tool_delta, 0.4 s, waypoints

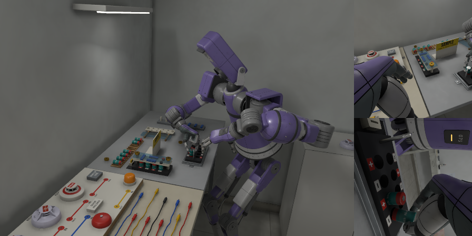R 114 700 1415, 2 74 -67, 100 -3 -1, 8, tips 16 31 124, 15 64 125, 7 45 63, -10 43 55. L 199 520 1075, 10 91 41, 97 0 -24, 96, tips 15 12 123, 21 -106 124, 4 -106 125, -13 -107 122. Base. Camera 1582, 2 35 94, 100 -5 0

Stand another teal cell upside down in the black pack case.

R505500501500490499492t501508498i501492498m500500501r500500500 L500500500501499499500 B500500500
